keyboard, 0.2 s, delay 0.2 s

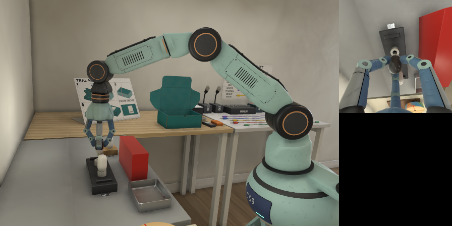R -225 302 832, 0 100 0, 96 0 -29, 23, tips 0 -20 146, 17 9 146, -16 9 147. Camera 412, 1 20 98, 100 -7 0

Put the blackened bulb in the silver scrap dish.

> d32 r9 s26 q1 j3 x15
